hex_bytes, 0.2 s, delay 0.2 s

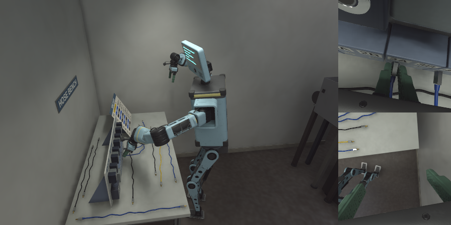R 27 657 1831, -15 99 -4, -24 0 97, 110. L -323 1016 1173, -52 85 -8, -13 1 99, 14. Base. Camera 1085, 0 49 87, 100 -1 0

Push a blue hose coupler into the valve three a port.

8008008008008008000007ED7FE7EE800800800BDA800800800
